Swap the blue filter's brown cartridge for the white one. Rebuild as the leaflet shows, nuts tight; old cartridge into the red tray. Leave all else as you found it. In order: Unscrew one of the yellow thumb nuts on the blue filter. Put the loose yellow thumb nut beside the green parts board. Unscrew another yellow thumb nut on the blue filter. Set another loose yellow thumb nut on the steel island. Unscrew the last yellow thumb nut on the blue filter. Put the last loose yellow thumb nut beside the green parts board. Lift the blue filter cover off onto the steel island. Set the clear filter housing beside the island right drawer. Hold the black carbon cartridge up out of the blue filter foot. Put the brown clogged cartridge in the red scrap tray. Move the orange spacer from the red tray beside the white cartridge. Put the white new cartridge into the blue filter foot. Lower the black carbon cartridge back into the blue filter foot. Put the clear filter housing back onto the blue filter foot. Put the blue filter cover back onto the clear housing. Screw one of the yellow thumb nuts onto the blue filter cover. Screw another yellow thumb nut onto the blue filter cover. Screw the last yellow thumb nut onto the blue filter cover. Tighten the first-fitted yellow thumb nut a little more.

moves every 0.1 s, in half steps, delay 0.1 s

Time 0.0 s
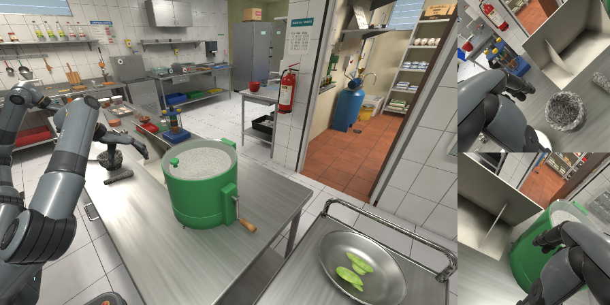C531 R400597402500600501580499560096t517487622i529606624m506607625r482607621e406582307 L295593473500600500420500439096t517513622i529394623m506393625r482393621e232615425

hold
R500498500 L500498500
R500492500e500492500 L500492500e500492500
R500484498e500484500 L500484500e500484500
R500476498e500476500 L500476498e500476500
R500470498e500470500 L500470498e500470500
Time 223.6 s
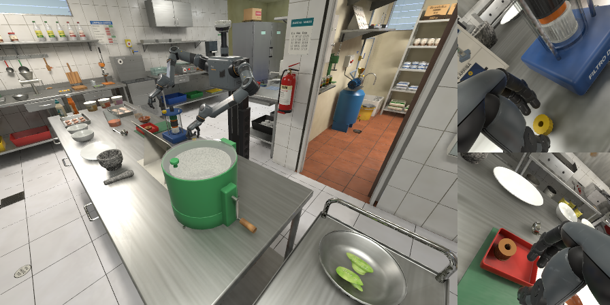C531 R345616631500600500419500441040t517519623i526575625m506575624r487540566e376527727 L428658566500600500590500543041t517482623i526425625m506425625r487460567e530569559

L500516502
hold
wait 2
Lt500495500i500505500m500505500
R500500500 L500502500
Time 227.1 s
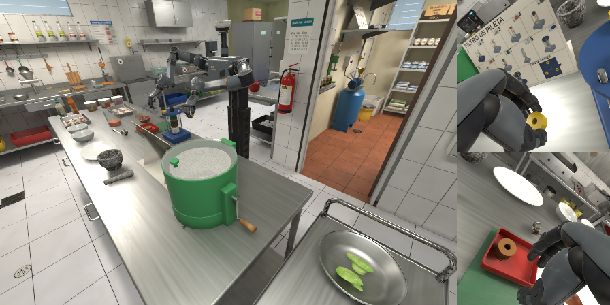C531 R345616631500600500419500441040t517519623i526575625m506575624r487540566e376527727 L428611566499600500529500596021t516473623i525435625m506436624r487458557e522554556

L458414524501428498500e385430518
L433442538501428498500e365430535
L417470548499434496500e357436556
L413488551500442498500e372446567
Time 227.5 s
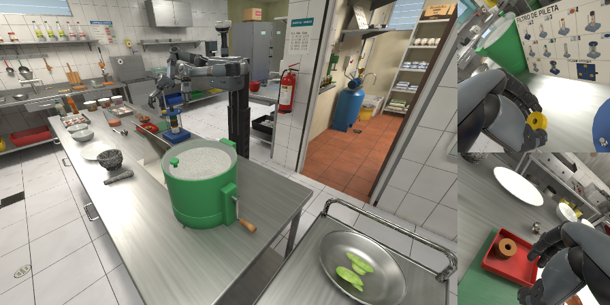C531 R345616631500600500419500441040t517519623i526575625m506575624r487540566e376527727 L420592571499600501475499597021t516473623i525435625m506436624r487458557e499541560

L435502540500456500500e407460560
L464508523500470500500e446478541
L487506507500484500500e478492519
Le495496505
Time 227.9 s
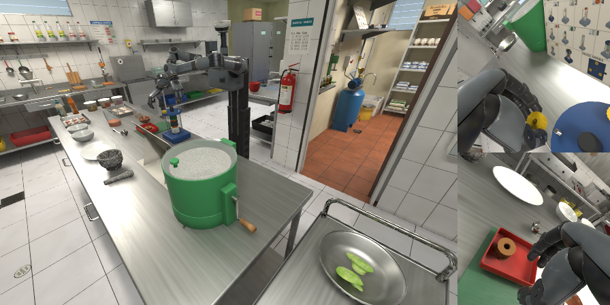C531 R344616632500600500419500442040t517519623i526575625m506575624r487540566e376527727 L406592579501600500443500582021t516473623i525435625m506436624r487458557e477532572

hold
hold
hold
hold
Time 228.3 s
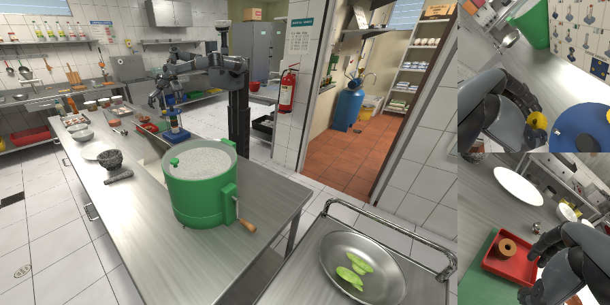C531 R345616631500600500419500441040t517519623i526575625m506575624r487540566e376527727 L406592579500600500442500581021t516473623i525435625m506436624r487458557e476531573

hold
L500500500
Lt504480494r500499499
hold
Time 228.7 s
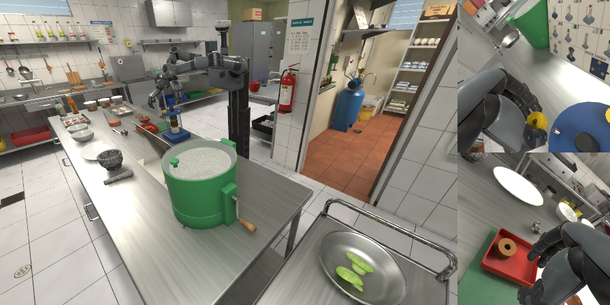C531 R345616631500600500419500441040t517519623i526575625m506575624r487540566e376527727 L406592579500600500442500581021t516473623i525435625m506436624r487458557e476532573

hold
L500514500e497492505
L500528498e499486506
L500532498500500502500e496482509
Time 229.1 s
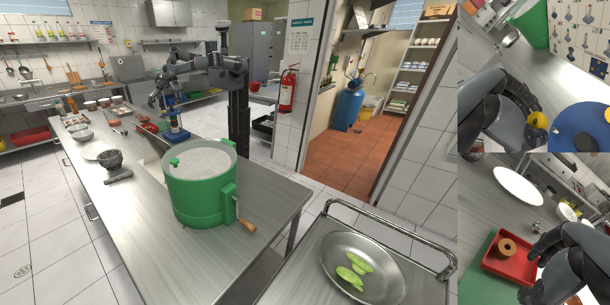C531 R345616631500600500419500441040t517519623i526575625m506575624r487540566e376527727 L405594579501600500442500581021t517473623i525435625m506436624r486457556e476531573

L500530498e494484510
L500526500e494492508
L500522500e494494508
R500500500 L500518500e496492507
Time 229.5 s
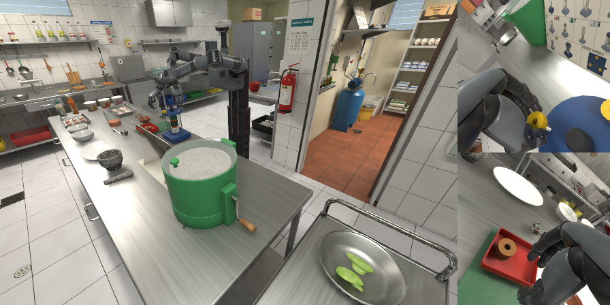C531 R345616631500600500419500441040t517519623i526575625m506575624r487540566e376527727 L405600579500600500442500581021t517473623i525435625m506436624r486457556e475528575

L502512500e496490507
L502510500
L500510502
L500506500
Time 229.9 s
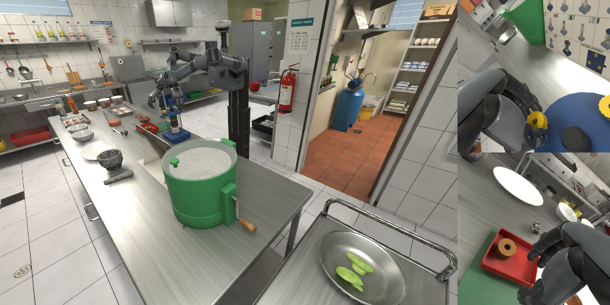C531 R345616631500600500419500441040t517519623i526575625m506575624r487540566e376527727 L405604579500600500442500581021t518473623i525435625m506436624r486457556e474527577

hold
Lt501480494i499512496
hold
hold
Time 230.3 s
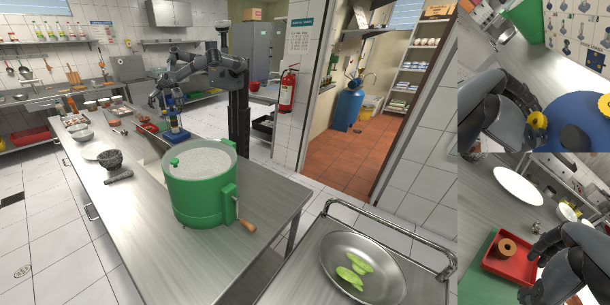C531 R345616631500600500419500441040t517519623i526575625m506575624r487540566e376527727 L405604579500600500442500581021t517473623i525435625m506436624r486457556e474527577

hold
hold
L502498500
hold
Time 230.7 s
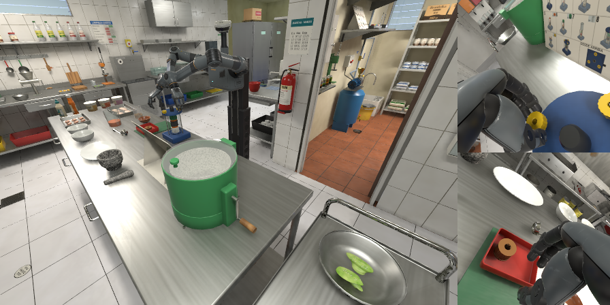C531 R345616631500600500419500441040t517519623i526575625m506575624r487540566e376527727 L405604579500600500442500581021t516473623i525435625m506436624r486457556e474527577

hold
hold
L500504502
L500510502
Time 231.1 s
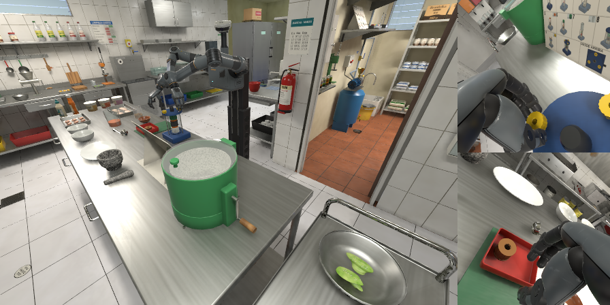C531 R345616631500600500419500441040t517519623i526575625m506575624r487540566e376527727 L405604579500600500442500581021t516473623i525435625m506436624r486457556e474527577

L500512500
L502508500500502500500
L502506501500514500500
L502506501500528500500
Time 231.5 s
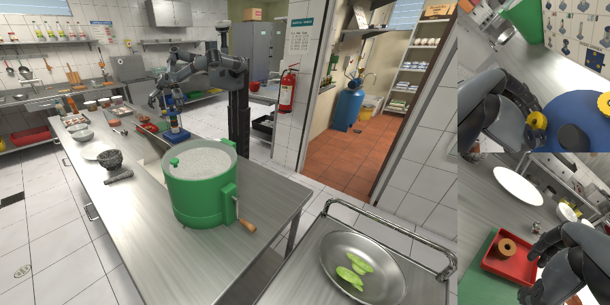C531 R345616631500600500419500441040t517519623i526575625m506575624r487540566e376527727 L405606579499600500445500584021t516474623i525436624m506436624r486457556e474528576

L502506501500548500500
L502506501500566500500
L502506501500580500500e546480475
L502506501501586498500
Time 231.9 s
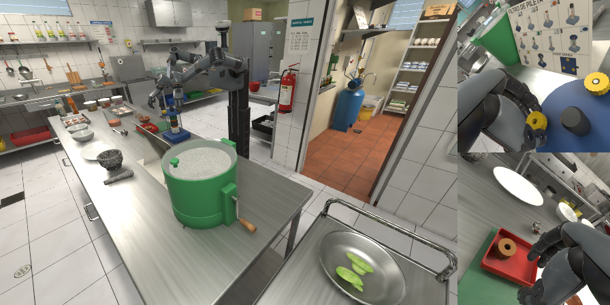C531 R345616631500600500419500441040t517519623i526575625m506575624r487540566e376527727 L405606579499600499480500598021t516474623i525436624m506436624r486457556e479526573

L502506501501580498500
L502506501500566500500
L502504501500540500500
Lt503480494m500509497
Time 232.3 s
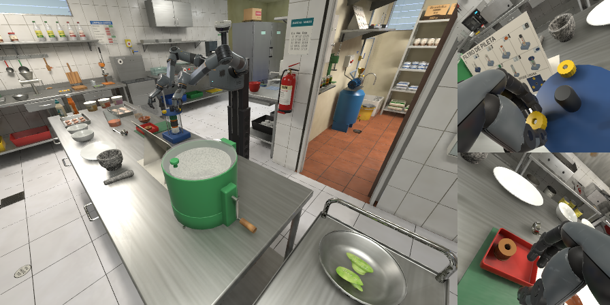C531 R345616631500600500419500441040t517519623i526575625m506575624r487540566e376527727 L405606579500600499532501595021t516473623i525435624m506436624r486457556e490523567

L502506501
hold
L504504501t502485496i499509498m500507498
L502500501t501495499i500503499m500503499e502492501
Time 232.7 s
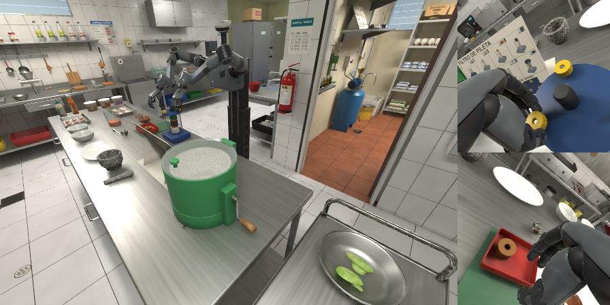C531 R345616631500600500419500441040t517519623i526575625m506575624r487540566e376527727 L405606579500600499535501594021t517473623i525435624m506436624r486457556e492523567

L502494501502500500500t500501500i500500499m500499500
L502494501t500501500i500499500
L502496501500496500500t500502500i500499500m500499500
L502496501500476500500t500502500i500498500m500498499
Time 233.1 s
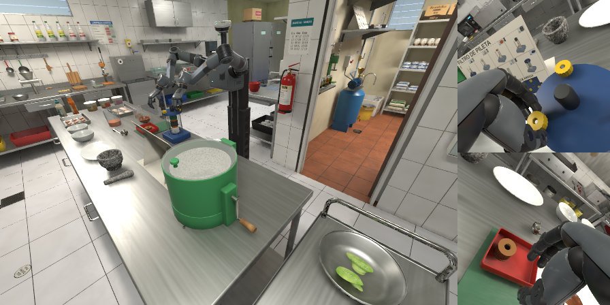C531 R345616631500600500419500441040t517519623i526575625m506575624r487540566e376527727 L405605579500600500534500594026t517475623i525433625m506434625r486457556e492522567

L498498500500458500500t500505500i501495500m500493499r500501502
L479500507500468500500t500504500i501494500r500501505
L461500509500488500500t500502500i500496500r500501505
L466500485r500501505e475502514
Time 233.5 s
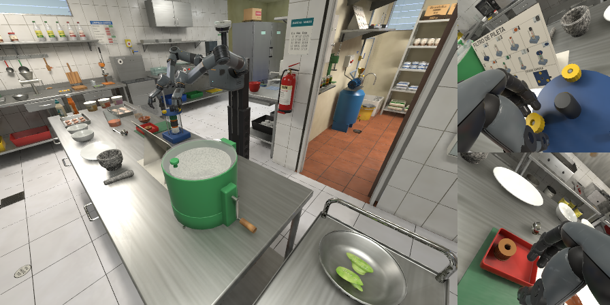C531 R345616631500600500419500441040t517519623i526575625m506575624r487540566e376527727 L403605580500600500514500599035t517479623i526427625m506428624r487458560e486523569

L486498464r500501505e498500500
L520498473r500501504e522496489
L547500491r500501503
L558500493
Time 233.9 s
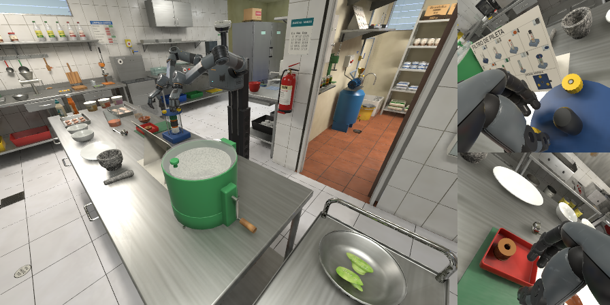C531 R344616631500600500419500441040t517519623i526575625m506575624r487540566e376527727 L403605576499600501514499599039t522482624i526427625m506427624r487460566e487523569

L559502490t494497500
L545502518t494493500
L520502553t498495500
L483500551t500499500
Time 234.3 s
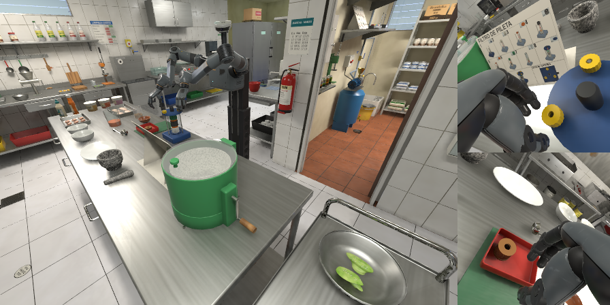C531 R345616631500600500419500441040t517519623i526575625m506575624r487540566e376527727 L412605580499600500513500599036t515479624i526427625m506427624r487460566e492522567

L453500529t501501500e454502523
L439500518t501501500i500504500
R495502505 L437500512i499510500
L454500480i499510499m500505500
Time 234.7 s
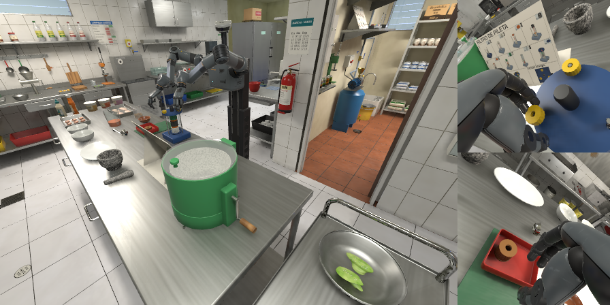C531 R345616631500600500419500441040t517519623i526575625m506575624r487540566e376527726 L402605582500600500512500599040t516479624i526426625m506419625r487460566e483523571

L478500448i500503499m500509499
L516500453i500499500
L549500480m500501500e539486483
R505498495 L561500488m500499500
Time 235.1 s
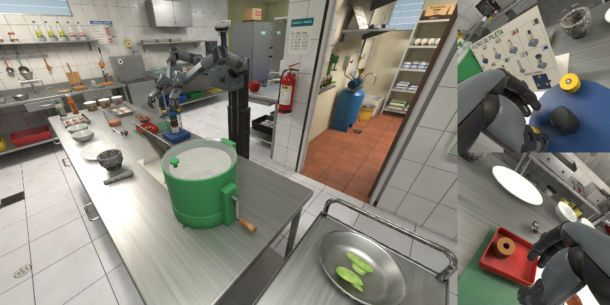C531 R344616632500600500419500442040t517519623i526575625m506575624r487540566e376527727 L403605576500600501514499599038t520482624i526428625m506428624r487460566e487523569

R505498497 L561500488
R503498495 L543502519t496493499
L517502556500498500500
L483500551t500499500
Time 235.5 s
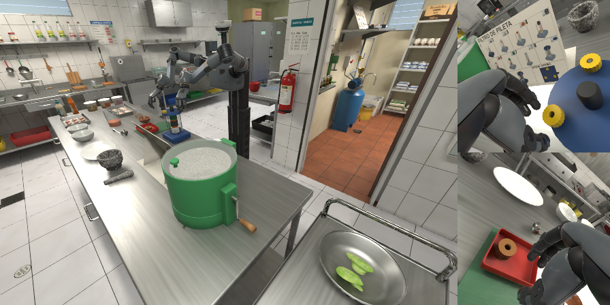C531 R345616631500600500419500441040t517519623i526575625m506575624r487540566e376527727 L412605578499600500513500599036t516480624i526427625m506427624r487460566e493522567

R496502507 L451500530500500498500
L437500519e451504526
L437502512i499509499
R497502505 L452500480500504502500i499509499
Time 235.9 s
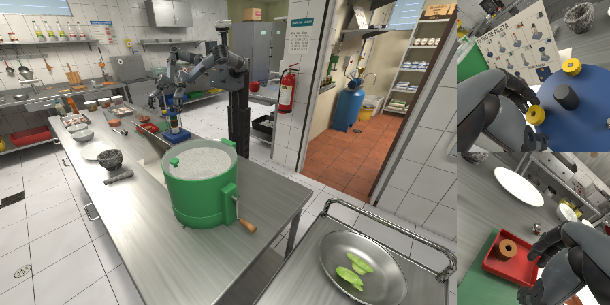C531 R345616630500600500419500441040t517519623i526575625m506575624r487540566e376527726 L404605582500600500511500599041t516479624i526423625m506420625r487460566e485522571

R497500507 L478500448i500503499m500509499
L516498455i500499500
R505498495 L549500480m500501500
L561500488
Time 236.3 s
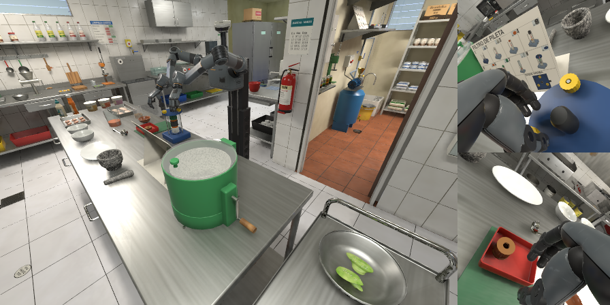C531 R344616632500600500419500442040t517519623i526575625m506575624r487540566e376527727 L401605576500600500514500599036t518480624i526428624m506428624r487460566e485524570

R503498497 L560502486m500499500
L541502517t497494499e519486495
R501500496 L517500556t499496499
L483500551t500499500
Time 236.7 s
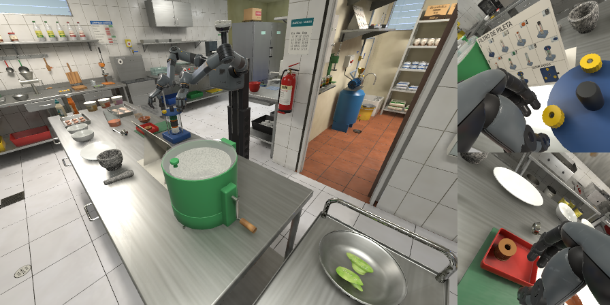C531 R345616631500600500419500441040t517519623i526575625m506575624r487540566e376527726 L412605580499600500513500599036t516479623i526427625m506427624r487460566e491521567

R495502505 L453500529
L439500518
R497502505 L439502512i499510499
L452500480i499509499
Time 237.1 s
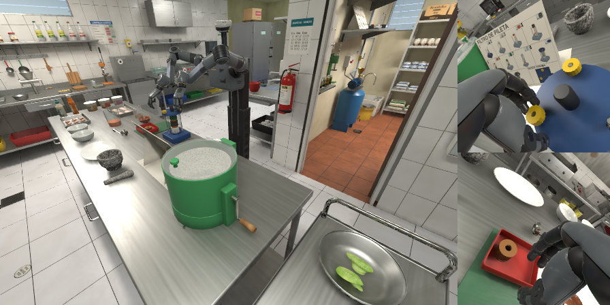C531 R345616630500600500419500441040t517519623i526575625m506575624r487540566e376527726 L404605582500600499512501599041t517479624i526423625m506421625r487460566e485523570

R497500507 L476500450i500503500m500508499e507504494
L514500456i500499500e527494485
L547500481m500501500e539488483
R507498494 L561500488
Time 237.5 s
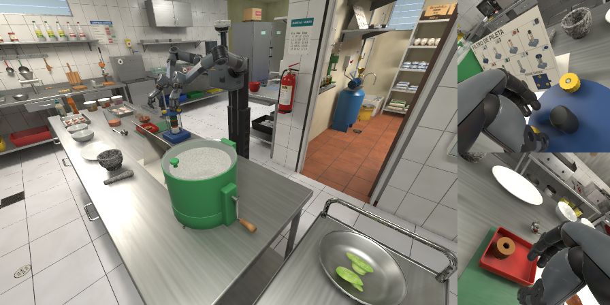C531 R344616632500600500419500442040t517519623i526575625m506575624r487540566e376527727 L401605576500600500514500599036t518480624i526428625m506428624r487460566e484524570

R505498495 L560500486m500499500
R503498495 L543500517t496493499
L519502555t499496499
L484500553t500499500
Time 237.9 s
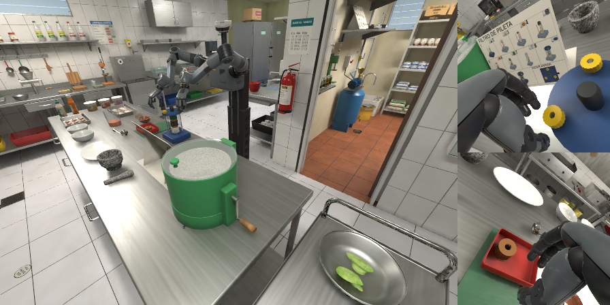C531 R345616631500600500419500441040t517519623i526575625m506575624r487540566e376527727 L412605578499600500513500599036t516479624i526427624m506427624r487460566e493522567

R495502505 L452500532
L437498519e451504526
R495502505 L438502514i499509500
L458500497i499510500
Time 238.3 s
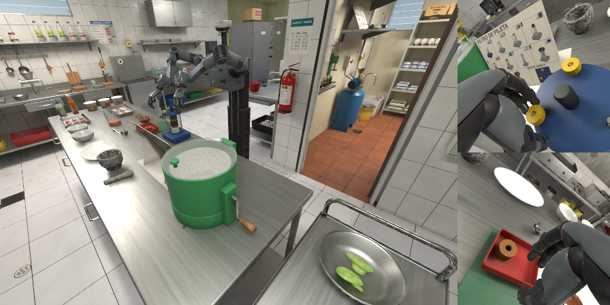C531 R345616630500600500419500441040t517519623i526575625m506575624r487540566e376527726 L404605582500600499512501599041t516479624i526423625m506420626r487460566e485522570

R497500507 L487500478i500503500m500509499
L519498477i500499500m500508499
R505498497 L540500487m500502500
R507498494 L533500492
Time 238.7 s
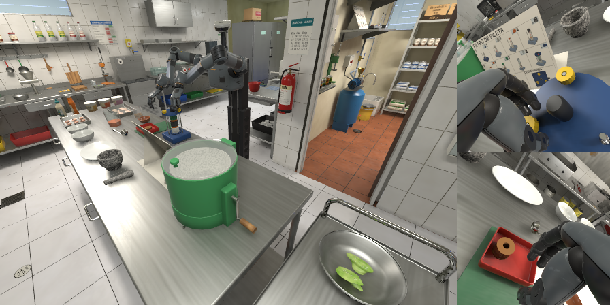C531 R344616632500600500419500442040t517519623i526575625m506575624r487540566e376527727 L404605580500600500514500599035t516479624i526427625m506428625r487460566e486523570

R503498495 L514500497m500499500
L500500500
hold
hold
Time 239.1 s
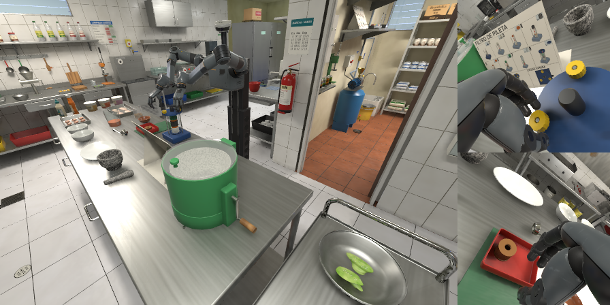C531 R345616631500600500419500441040t517519623i526575625m506575624r487540566e376527727 L406605579499600500513500599036t516479624i526427625m506427625r487460566e487523569

R500500502 L500500500
L490500502
R502500500 L469502507
L460502497
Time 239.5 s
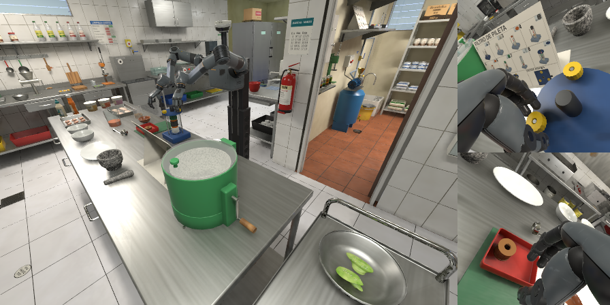C531 R345616631500600500419500441040t517519623i526575625m506575624r487540566e376527727 L404605579499600500513500599036t516479624i526427625m506427625r487460566e486523569

L471500472
L501500467e511496495
L535500484
L554498494
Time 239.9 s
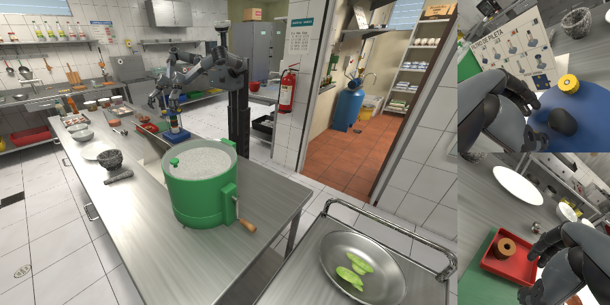C531 R344617631500600500419500441040t517519623i526575625m506575624r487540566e376528727 L401606576499600500513500599036t520480624i526427625m506427625r487460566e486523570

L561500488
L552500502t495495499
L534500539t496493499
L500502555t499497500
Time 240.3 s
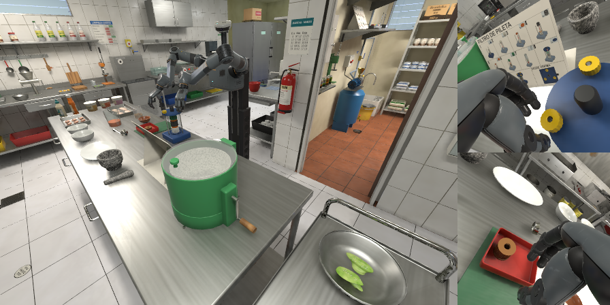C531 R345616631500600500419500441040t517519623i526575625m506575624r487540566e376528727 L412606578499600500513500599036t516480624i526427625m506427625r487460566e492522567

L466502541t501500500e457500520
L445500521e454502523
R497502505 L437500519i499508499
R497502507 L446500496i499511499
